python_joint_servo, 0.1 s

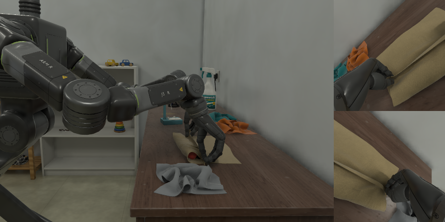R joints 60 30 -58 79 45 -78 40, 584 -184 819, -22 1 -97, 97 -1 -22, 0, tips 17 47 121, 22 61 125, 4 50 123, -13 52 121, -28 54 109. L joints 51 10 -41 78 22 -91 36, 568 79 820, -23 1 -97, -97 0 23, 0, tips 15 -42 125, 22 -55 127, 3 -48 126, -13 -47 122, -27 -49 110. Torso joints 277. Base. Camera 429 -964 1108, 5 98 -18, 100 -4 1
right.servo_j([1.054, 0.526, -1.011, 1.372, 0.777, -1.364, 0.698])
right.gripper.move(0.000)
right.move_thumb(0.017, 0.047, 0.121)
right.move_index(0.022, 0.061, 0.125)
right.move_middle(0.004, 0.050, 0.123)
right.move_ring(-0.013, 0.052, 0.121)
right.move_little(-0.028, 0.054, 0.109)
left.servo_j([0.885, 0.171, -0.708, 1.358, 0.392, -1.586, 0.623])
left.gripper.move(0.000)
left.move_thumb(0.015, -0.042, 0.125)
left.move_index(0.022, -0.055, 0.127)
left.move_middle(0.003, -0.048, 0.126)
left.move_ring(-0.013, -0.047, 0.122)
left.move_little(-0.027, -0.049, 0.110)
torso.move(0.277)
base.move(0.000, 0.000, 0.000)

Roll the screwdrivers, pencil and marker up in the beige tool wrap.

right.servo_j([1.059, 0.523, -1.011, 1.362, 0.792, -1.381, 0.689])
right.move_thumb(0.017, 0.058, 0.116)
right.move_index(0.021, 0.050, 0.121)
left.servo_j([0.882, 0.172, -0.703, 1.365, 0.401, -1.605, 0.625])
left.move_thumb(0.017, -0.064, 0.116)
left.move_index(0.020, -0.040, 0.120)
left.move_middle(0.004, -0.041, 0.122)
left.move_ring(-0.013, -0.048, 0.122)
